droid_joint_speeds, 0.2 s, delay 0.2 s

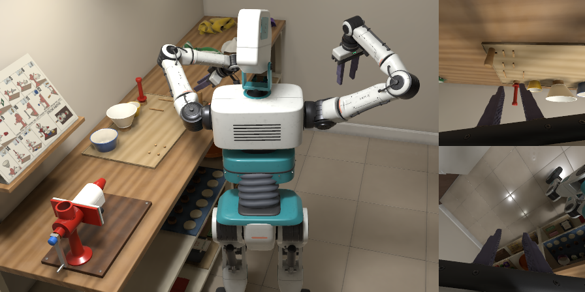R joints 37 129 8 122 138 -93 -1, 269 -345 319, 30 0 -96, -48 86 -15, 48. L joints 119 26 -119 104 -107 106 147, 527 290 165, 36 71 -61, -93 29 -22, 35. Torso joints 321. Base. Camera -1566 -58 1264, 82 11 -56, 8 -99 -7

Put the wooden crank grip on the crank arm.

[0.01, 0.00, 0.00, 0.00, 0.00, 0.00, 0.00, 0.62, -0.51, -0.65, -0.11, -1.25, 0.00, -0.09, -0.64, 0.73, 0.001, 0.000, 0.000, 0.00]
